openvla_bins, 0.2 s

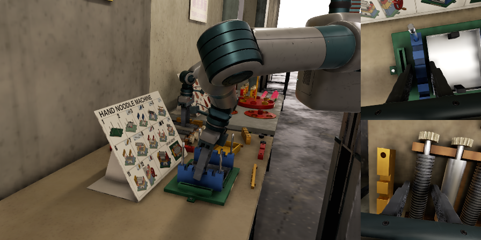R 26 28 1590, -5 96 27, -36 24 -90, 51. L 64 174 959, -26 90 34, 36 -24 90, 38. Base. Camera 483, 5 -96 -27

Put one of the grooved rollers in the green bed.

128 128 128 128 128 128 53 128 128 128 128 128 128 75 128 128 128
